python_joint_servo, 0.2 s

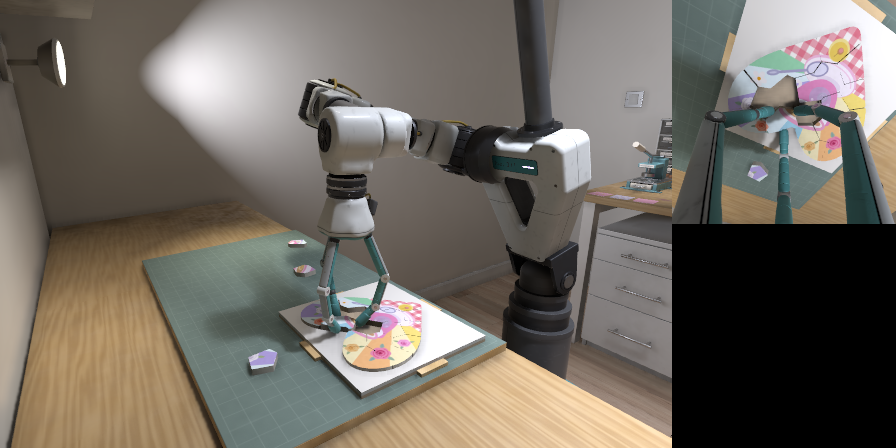R joints 125 12 -99 101 105 -81 -7, 597 99 836, 5 0 -100, -7 100 0, 35, tips 0 -24 199, 20 12 199, -21 12 199. Torso joints 158. Base. Camera 850 628 1169, -40 -87 -28, -90 43 -3
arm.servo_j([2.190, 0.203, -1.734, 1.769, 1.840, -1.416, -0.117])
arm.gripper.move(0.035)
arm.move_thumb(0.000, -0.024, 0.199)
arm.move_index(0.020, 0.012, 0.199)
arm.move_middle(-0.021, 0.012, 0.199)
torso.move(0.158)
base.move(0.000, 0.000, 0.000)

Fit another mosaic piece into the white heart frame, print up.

arm.gripper.move(0.037)
arm.move_index(0.022, 0.013, 0.199)
arm.move_middle(-0.022, 0.012, 0.199)
